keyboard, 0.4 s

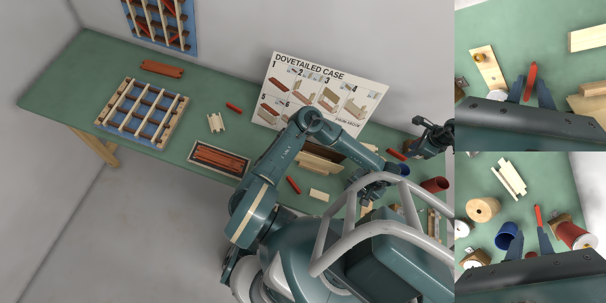R 738 792 378, 6 99 10, 59 -12 80, 28. L 530 884 242, 0 100 0, -70 0 72, 28. Base. Camera 1783, 5 91 41, 100 -6 0

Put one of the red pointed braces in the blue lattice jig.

R> d15 f52 w21 L> f4 x28
